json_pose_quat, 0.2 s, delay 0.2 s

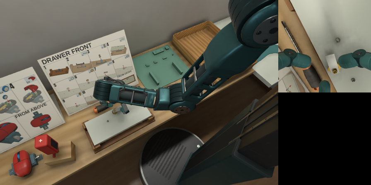R 389 104 87, 0 0 -100, -20 98 0, 46, tips 0 -31 137, 27 16 136, -27 16 137. Base. Camera 103 384 831, 28 -45 -85, -82 -57 3
{"arm": {"position": [0.389, 0.104, 0.087], "rotation": [0.000, 0.101, -0.995, 0.000], "gripper": 0.046, "thumb": [0.000, -0.031, 0.137], "index": [0.027, 0.016, 0.136], "middle": [-0.027, 0.016, 0.137]}, "base": [0.000, 0.000, 0.000]}

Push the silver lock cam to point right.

{"arm": {"position": [0.389, 0.104, 0.080], "rotation": [0.001, 0.101, -0.995, 0.000], "thumb": [0.000, -0.031, 0.136], "middle": [-0.027, 0.016, 0.136]}}
